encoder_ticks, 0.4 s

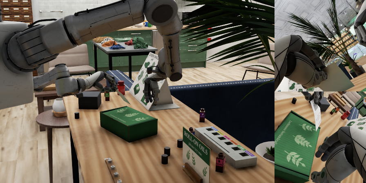R joints 104 64 -139 99 2 24 81, 617 -226 160, 0 0 -100, 32 95 0, 33, tips 15 26 134, 25 75 135, 6 75 135, -12 76 131. L joints 36 33 -56 132 149 70 -112, 578 -20 188, 78 -24 -57, -55 17 -82, 0, tips 18 -44 133, 24 -56 135, 7 -57 135, -11 -50 131. Torso joints 719. Base. Camera -408 -1157 571, 68 68 -26, 70 -71 -1
3229,2781,471,3173,2072,2317,2967,33,15,26,134,25,75,135,6,75,135,-12,76,131,2458,2423,1413,3545,3744,2840,769,0,18,-44,133,24,-56,135,7,-57,135,-11,-50,131,719,0,0,2048

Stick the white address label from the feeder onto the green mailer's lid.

3229,2781,471,3173,2072,2317,2967,33,14,26,134,25,75,135,6,75,135,-12,76,131,2479,2202,1363,3432,3620,2970,704,0,14,-56,129,23,-47,131,6,-52,133,-11,-50,131,718,0,0,2048
